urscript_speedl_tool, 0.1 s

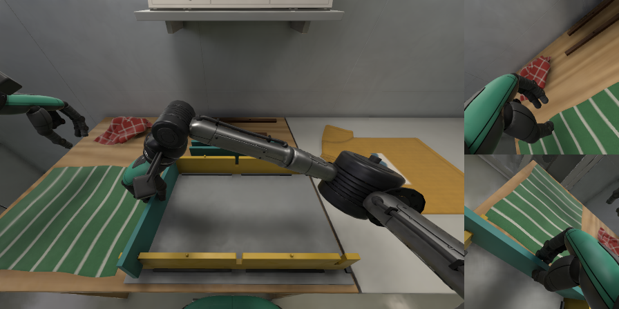R -183 338 191, 5 100 -1, -100 5 2, 4, tips 15 35 125, 23 55 125, 6 55 125, -10 43 56, -22 42 51. L -404 249 308, 0 100 0, -1 0 -100, 30, tips 15 -24 125, 24 -69 125, 6 -69 126, -10 -40 66, -21 -39 59. Base. Head 0 31. Camera 1200, 0 71 70, 100 0 0

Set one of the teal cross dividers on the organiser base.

speedl(in_tool([0.005, -0.001, -0.015, -0.03, -0.12, 0.02]), a=5) # right
rq_move(255) # right
set_thumb([0.000, 0.000, 0.000]) # right
set_index([0.000, 0.000, 0.000]) # right
set_middle([0.000, 0.000, 0.000]) # right
set_ring([0.000, 0.000, 0.000]) # right
set_little([0.000, 0.000, 0.000]) # right
speedl(in_tool([0.000, 0.000, 0.000, 0.00, 0.00, 0.00]), a=5) # left
rq_move(176) # left
set_thumb([0.000, 0.000, 0.000]) # left
set_index([0.000, 0.000, 0.000]) # left
set_middle([0.000, 0.000, 0.000]) # left
set_ring([0.000, 0.000, 0.000]) # left
set_little([0.000, 0.000, 0.000]) # left
set_base([0.000, 0.000, 0.00])
set_head([0.00, 0.00])
